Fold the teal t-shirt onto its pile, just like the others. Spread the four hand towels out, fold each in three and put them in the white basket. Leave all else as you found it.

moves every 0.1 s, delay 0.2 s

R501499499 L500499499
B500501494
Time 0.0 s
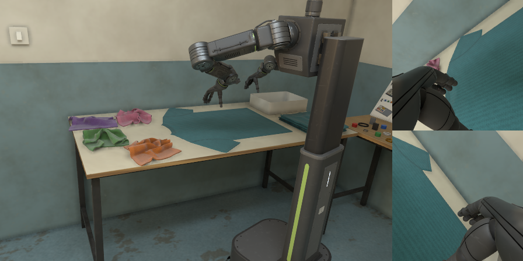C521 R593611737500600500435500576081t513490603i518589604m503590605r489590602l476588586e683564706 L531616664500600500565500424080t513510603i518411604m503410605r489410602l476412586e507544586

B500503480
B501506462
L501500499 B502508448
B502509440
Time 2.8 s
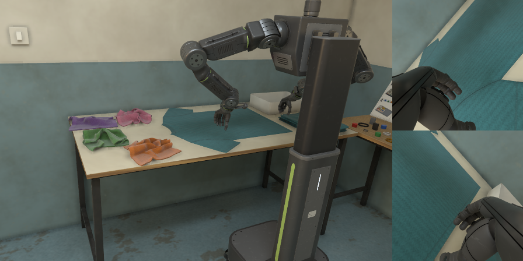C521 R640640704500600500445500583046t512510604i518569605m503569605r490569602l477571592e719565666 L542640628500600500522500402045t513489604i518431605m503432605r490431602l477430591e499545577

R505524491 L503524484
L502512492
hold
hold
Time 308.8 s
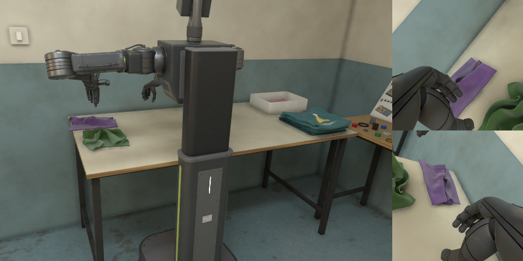C521 R441615662498600505413495549036t513515604i517563606m503564605r490564603l477566592e524560692 L379615634498600505518505402035t512485604i517437605m503437605r489436602l477434592e378553537

B499526500
B500522500
B500517500
B500512500
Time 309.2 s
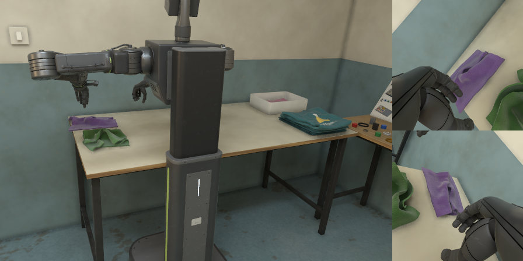C521 R431615657498600505413495549036t513515604i517563606m503564605r490564603l477566592e514560687 L369615629498600505518505402035t512485604i517437605m503437605r489436602l477434592e368553532

B500507500
hold
hold
hold
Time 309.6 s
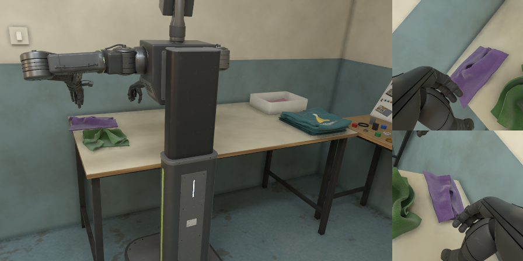C521 R427615656498600505413495549036t513515604i517563606m503564605r490564603l477566592e511560686 L366615627498600505518505402035t512485604i517437605m503437605r489436602l477434592e365553530

hold
hold
R489506507500505500500e488495498 L494506511500498500500
R477514516499510501500e478496495 L487514524500495500500
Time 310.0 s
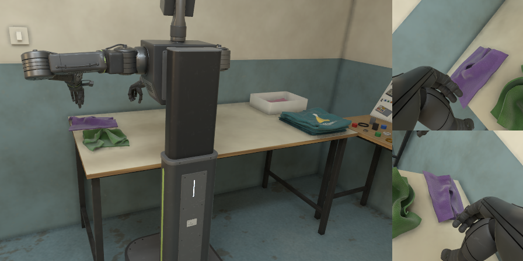C521 R428615656498600505413495549036t513515604i517563606m503564605r490564603l477566592e511560686 L366615627498600505518505402035t512485604i517437605m503437605r489436602l477434592e365553530

R463523526499515502500e467504490 L479523540500493500500
R454530531499518502500 L474530548500491499500
R451533532499519502500 L474534550501491499500
R454535530499519502500 L476535546501491500500
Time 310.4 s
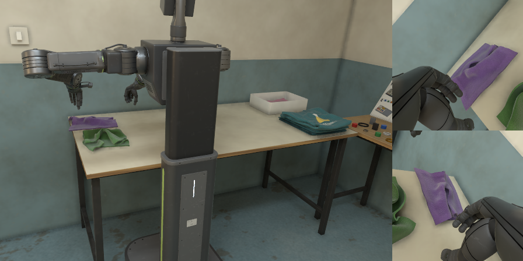C521 R417621663497600504421495561036t513515604i517563606m503564605r490564603l477566592e502561683 L360622637498600504524505403035t512485604i517437605m503437605r489436602l477434592e360553543

R460534526500516502500 L480534539501492500500
R465534522500514502500e469536472 L484534533501493501500
R470534518500512502500e475541470 L487534528501494501500
R474535516500511501500e477544466 L488535524500495501500
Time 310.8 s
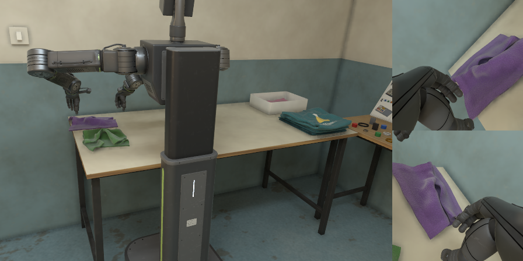C521 R403633671497600504433495574036t513515604i517563606m503564605r490564603l477566592e490570675 L352633651499600505533505406035t512485604i517437605m503437605r489436602l477434592e357556560

R478536514501509501500e478542464 L490535520500496501500
R481535512501508500500e479537462 L492534516500497500500
R487531508 L496529511
R492525504501504500500 L498523506
